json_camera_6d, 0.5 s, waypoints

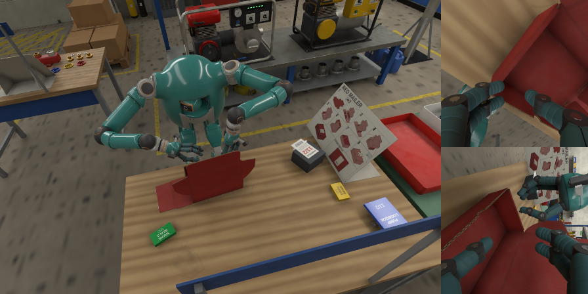R -108 42 1138, 93 28 25, 36 -51 -78, 57, tips 0 -38 146, 12 36 146, -12 36 146. L 43 35 1174, -8 71 70, -61 53 -60, 27, tips 0 23 145, 12 -22 147, -12 -21 146. Base. Camera 1812, -8 -67 -73
{"right": {"position": [-0.108, 0.042, 1.138], "rotation": [0.093, -0.811, 0.578, 0.362, -0.513, -0.778], "gripper": 0.057, "thumb": [0.000, -0.038, 0.146], "index": [0.012, 0.036, 0.146], "middle": [-0.012, 0.036, 0.146]}, "left": {"position": [0.043, 0.035, 1.174], "rotation": [0.791, 0.474, -0.386, -0.606, 0.526, -0.597], "gripper": 0.027, "thumb": [0.000, 0.023, 0.145], "index": [0.012, -0.022, 0.147], "middle": [-0.012, -0.021, 0.146]}, "base": [0.000, 0.000, 0.000]}

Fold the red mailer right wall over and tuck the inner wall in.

{"right": {"position": [-0.213, 0.108, 1.115], "rotation": [0.376, -0.924, -0.076, 0.272, 0.189, -0.943], "gripper": 0.057, "thumb": [0.000, -0.037, 0.146], "index": [0.012, 0.036, 0.146], "middle": [-0.012, 0.037, 0.146]}, "left": {"position": [0.001, 0.026, 1.194], "rotation": [0.988, 0.054, 0.145, 0.067, 0.696, -0.715], "gripper": 0.027, "thumb": [0.000, 0.023, 0.145], "index": [0.012, -0.022, 0.147], "middle": [-0.012, -0.021, 0.146]}, "base": [0.000, 0.000, 0.000]}
